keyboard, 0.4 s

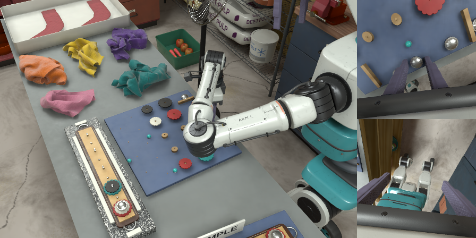R 420 643 1157, 6 95 -31, 83 12 54, 128. L 118 894 903, 0 100 0, -16 0 99, 41. Base. Camera 923, 0 71 71, 100 0 0

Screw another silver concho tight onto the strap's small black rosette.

L> x40
